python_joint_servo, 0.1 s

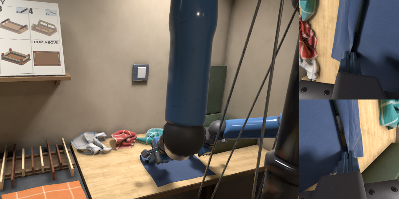R joints -35 -17 90 -35 -42 -33, 410 -88 28, 67 0 -74, 74 -3 67, 2. L joints -30 -18 90 -32 -40 -43, 418 106 27, 67 0 -74, -74 3 -67, 2. Torso joints 816. Base. Camera -424 577 549, 85 -45 -26, -45 -89 5
right.servo_j([-0.614, -0.301, 1.576, -0.611, -0.737, -0.578])
right.gripper.move(0.002)
left.servo_j([-0.526, -0.306, 1.577, -0.558, -0.690, -0.749])
left.gripper.move(0.002)
torso.move(0.816)
base.move(0.000, 0.000, 0.000)

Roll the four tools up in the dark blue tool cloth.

right.servo_j([-0.614, -0.301, 1.577, -0.611, -0.737, -0.577])
right.gripper.move(0.001)
left.servo_j([-0.526, -0.306, 1.578, -0.557, -0.691, -0.750])
